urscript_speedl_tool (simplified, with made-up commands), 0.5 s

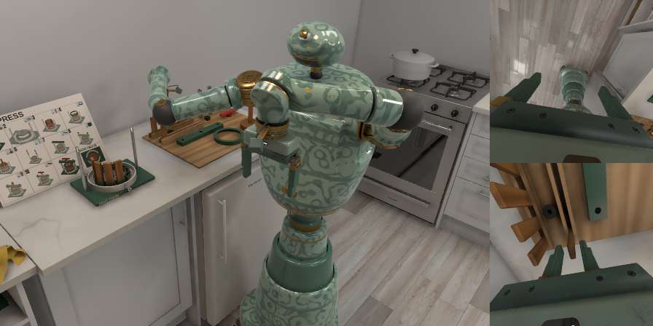R -339 791 1619, 0 100 0, 74 0 -67, 32. L 63 515 770, 0 100 0, -79 0 61, 110. Base. Camera 894, 1 52 85, 100 -2 0

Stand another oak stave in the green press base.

right: speedl(in_tool([-0.001, 0.000, 0.001, 0.00, 0.00, 0.00]), a=5)
right: rq_move(255)
left: speedl(in_tool([0.000, 0.000, 0.000, 0.00, 0.00, 0.00]), a=5)
left: rq_move(0)
set_base([0.000, 0.000, 0.000])
